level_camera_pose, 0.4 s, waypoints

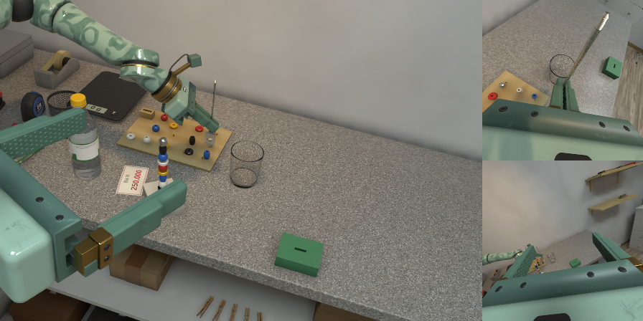R -72 252 290, 63 7 77, 77 3 -64, 110. L 3 638 875, 76 65 1, 5 -4 -100, 3. Base. Camera 1699, 7 64 76, 99 -11 0
R482563323563507577577503436110 L501660469576565501505496400003 B500500500

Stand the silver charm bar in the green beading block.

R482563323563507577577503437110 L523663441576565502506497400000
